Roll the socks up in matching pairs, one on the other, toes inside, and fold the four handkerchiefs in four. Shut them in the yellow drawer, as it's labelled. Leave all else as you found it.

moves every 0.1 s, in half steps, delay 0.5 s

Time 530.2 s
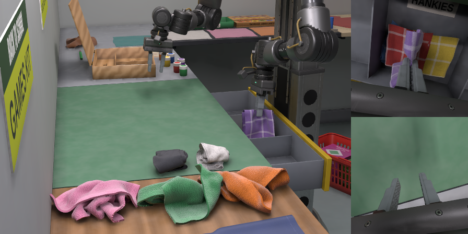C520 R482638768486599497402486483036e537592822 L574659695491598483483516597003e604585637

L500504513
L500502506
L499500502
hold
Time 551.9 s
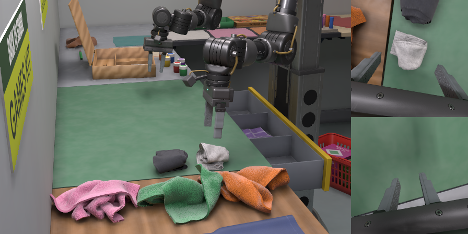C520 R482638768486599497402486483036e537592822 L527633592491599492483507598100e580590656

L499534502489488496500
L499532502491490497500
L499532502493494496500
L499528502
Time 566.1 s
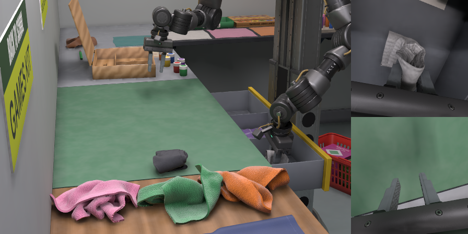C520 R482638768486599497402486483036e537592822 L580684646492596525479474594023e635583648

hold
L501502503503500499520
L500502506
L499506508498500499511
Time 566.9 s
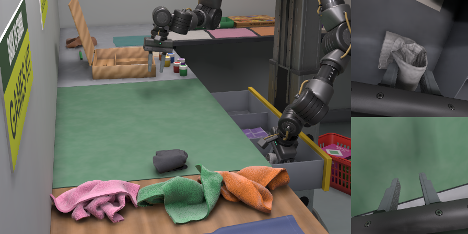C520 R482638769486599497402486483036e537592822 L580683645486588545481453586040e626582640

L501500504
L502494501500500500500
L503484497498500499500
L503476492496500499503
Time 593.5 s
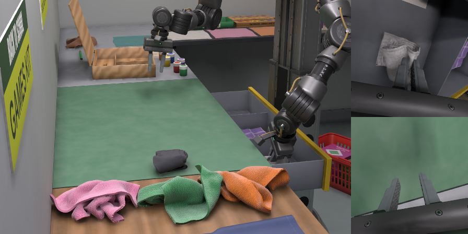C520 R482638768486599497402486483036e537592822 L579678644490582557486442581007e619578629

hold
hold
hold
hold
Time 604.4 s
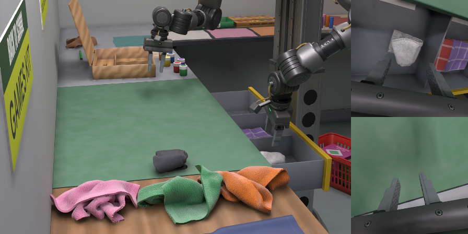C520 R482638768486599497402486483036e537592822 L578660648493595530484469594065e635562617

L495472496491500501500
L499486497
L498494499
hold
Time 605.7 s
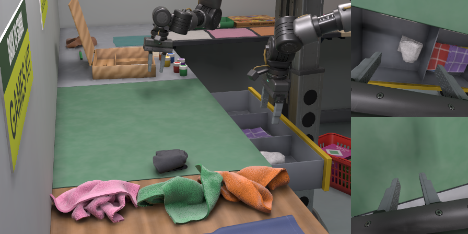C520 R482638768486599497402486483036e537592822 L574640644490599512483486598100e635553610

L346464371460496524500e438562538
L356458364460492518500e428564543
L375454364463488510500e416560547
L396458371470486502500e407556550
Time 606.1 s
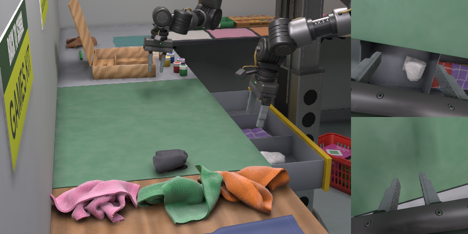C520 R482638768486599497402486483036e537592822 L558641634479598502485495599100e631558613

L421466391477486492500e400548552
L444480417488486485500e400538552
L459494448500490481500e400528550
L469506474509496480500e405518548
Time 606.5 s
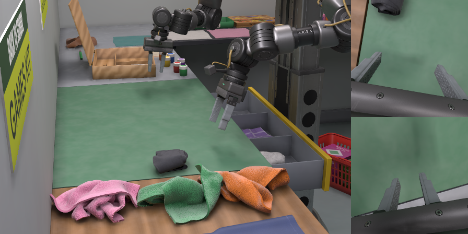C520 R482638768486599497402486483036e537592822 L528635609463590477483518597100e619571620

L473514497513500479500e413510544
L476518515517504481500e426504538
L481516525518506485500e438502532
L485512525514506490500e456500523
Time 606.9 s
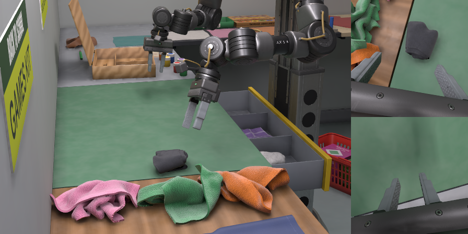C520 R482638768486599497402486483036e537592822 L511628587470587460475533591100e598581630

L490508518511504493500e472498514
L495504509e487498506
hold
hold
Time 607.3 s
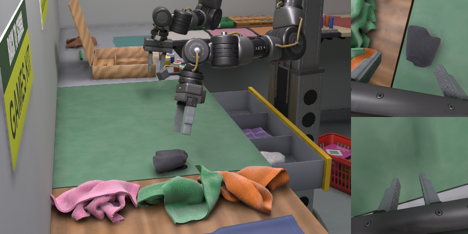C520 R482638768486599497402486483036e537592822 L505631585482593469479527594100e580583639

L498506499500500500504
L494514494500500500507
L489522490
L486528487502500501503
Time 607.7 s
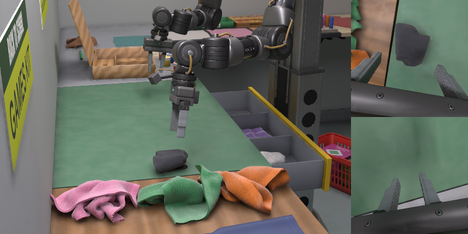C520 R482638769486599497402486483036e537592822 L502633588486596477483521596100e573583642

L486532487
L487532489
L490532492
L491530495
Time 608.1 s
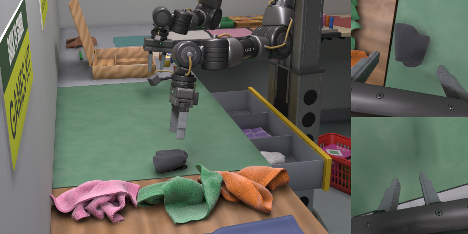C520 R482638769486599497402486483036e537592822 L502634588487596477483521596107e573582642

L493528496
L495528496
L497528497
L497524497
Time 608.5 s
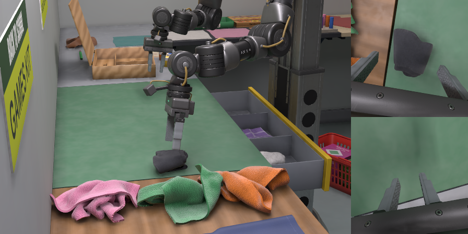C520 R482638768486599497402486483036e537592822 L499640585486597478483520597110e571580638

L496520499
L498514499500500500490
L500510500
L500506500500500500479
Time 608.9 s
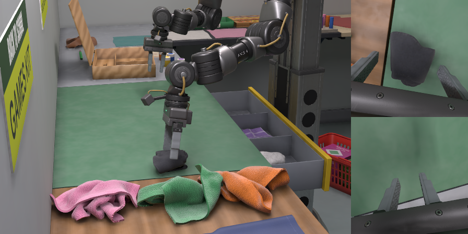C520 R482638768486599497402486483036e537592822 L497647584486597478483520597110e569578636

L500504500
L499502502500500500490
L499502502
L499504502500500500490
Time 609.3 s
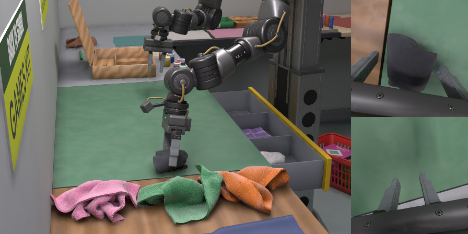C520 R482638768486599497402486483036e537592822 L497651584486597478483520597110e567576635

L499504502
L499502502500500500490
L499502502
L499502502500500500490
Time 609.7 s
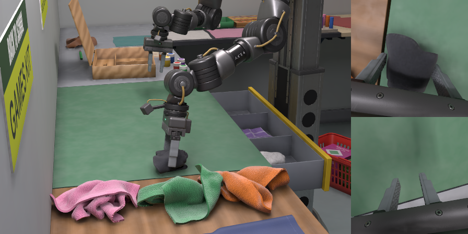C520 R482638768486599497402486483036e537592822 L497652584486597478483520597078e567576635

L499502502
L499502502500500500497
hold
hold
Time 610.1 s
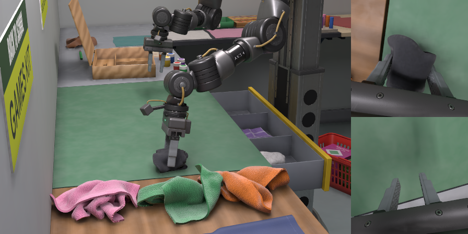C520 R482638769486599497402486483036e537592822 L497653584486597478483520597058e566576635

L500500500500500500490
hold
hold
hold
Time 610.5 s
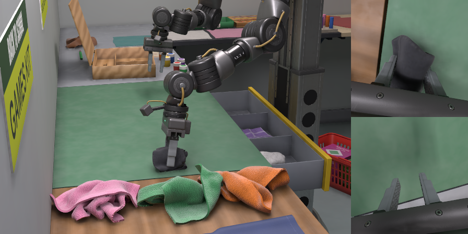C520 R482638768486599497402486483036e537592822 L497653585486597478483520597046e566576635

L502500501500500500490
hold
hold
L499502502
hold
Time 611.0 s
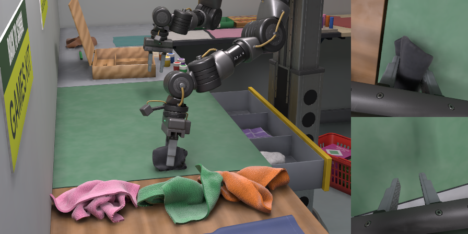C520 R482638768486599497402486483036e537592822 L496653585486597478483520597036e566576635

hold
hold
hold
L500496500
L502488501
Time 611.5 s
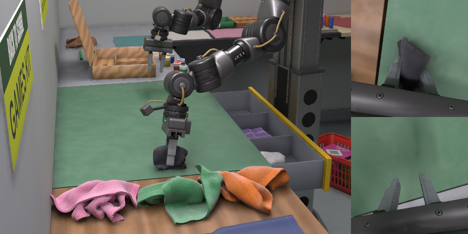C520 R482638768486599497402486483036e537592822 L497653585486597478483520597027e566576635

L503478503
L505472504
L504466506
L504460506500500500497
L506460508500500500496
L508462509
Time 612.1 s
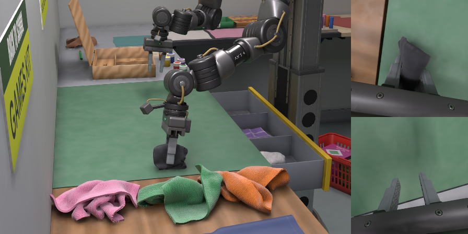C520 R482638768486599497402486483036e537592822 L497651585486597478483520597027e567577636

L507468511
L506476513
L506484519
L506488525
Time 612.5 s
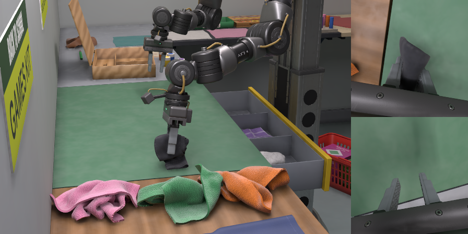C520 R482638768486599497402486483036e537592822 L498643586486597478483520597024e570579638

L506490538502500501500
L507492553
L506492568
L508492577501500498500
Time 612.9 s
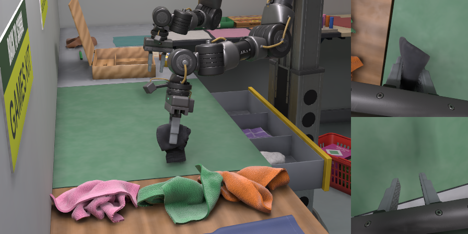C520 R482638768486599497402486483036e537592822 L499638589486597478483520597024e572581640

L507494585
L506494589503500499500
L508496594
L507496597503500499500
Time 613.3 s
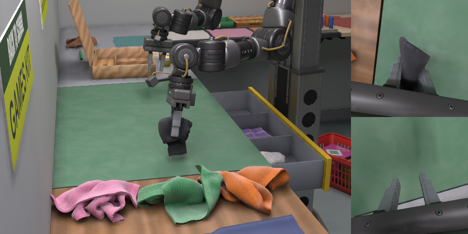C520 R482638768486599497402486483036e537592822 L500636599486597479483519597024e575586648

L507496597503500499500
L506498593
L509500590503500499500
L509500585
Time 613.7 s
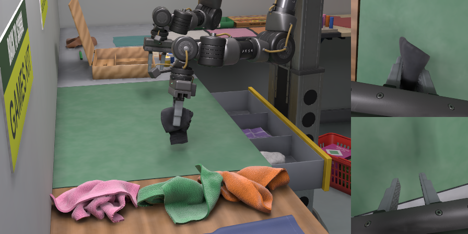C520 R482638768486599497402486483036e537592822 L502635617487597480483518597024e579590658

L509500584503500499500
L510500582
L512502587504498499500
L512502589
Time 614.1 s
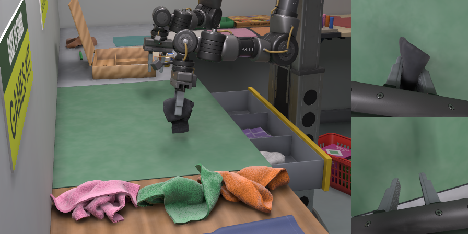C520 R482638769486599497402486483036e537592822 L503634634487597480483517597024e583592664

L514502594503500499500
L514502596503500499500
L516504596503500497500
L515504598
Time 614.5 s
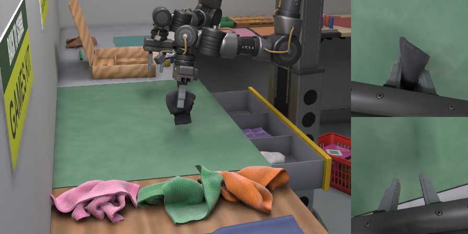C520 R482638768486599497402486483036e537592822 L505634651488598482483516597024e586594668

L515504598503500499500
L516504596504500499500
L514504594
L514504589503500497500
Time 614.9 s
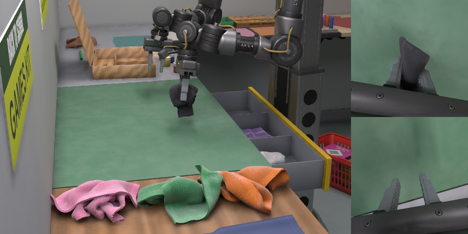C520 R482638768486599497402486483036e537592822 L508635671488598483482515597024e589594671

L514504583503500497500
L514504577
L512502570503500499500
L510502563
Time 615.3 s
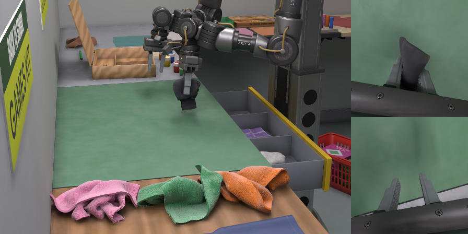C520 R482638769486599497402486483036e537592822 L511636690489598485483513598024e589595674

L510502552503500499500
L507502542
L505502529
L504502518
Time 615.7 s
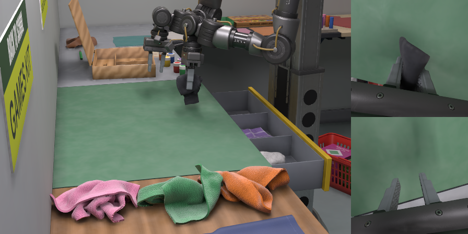C520 R482638769486599497402486483036e537592822 L513636707491599486483512598024e586595679

L501500509
hold
hold
hold
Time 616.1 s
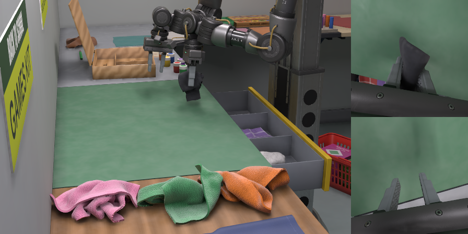C520 R482638769486599497402486483036e537592822 L515637717491599487483511598024e584594682

hold
hold
hold
hold
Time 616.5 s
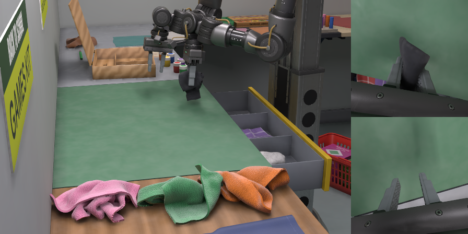C520 R482638769486599497402486483036e537592822 L515637719491599487483511598024e583594683

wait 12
B499500500
B497500500
B496500500
B495500500
B493500500
B492500500
B491500500
B491500500
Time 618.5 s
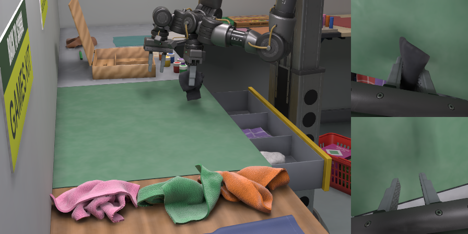C520 R482638769486599497402486483036e537592822 L516637719492599487483511598024e584594683

B490500500
B490500500
B490500500
B490500500
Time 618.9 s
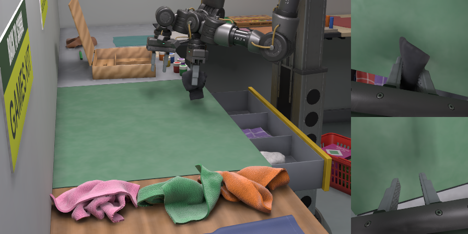C520 R486638770486599497402486483036e541592824 L519637721491599487483511598024e587594685

B490500500
B490500500
B491500500
B492500500
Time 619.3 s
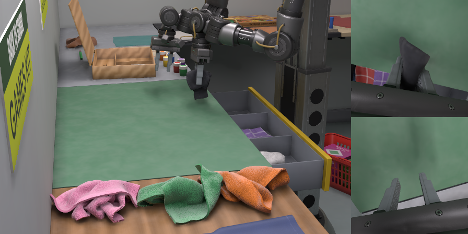C520 R489638772486599497402486483036e544592825 L523637722491599487483511598024e590594686

B493500500
B494500500
B496500500
B497500500
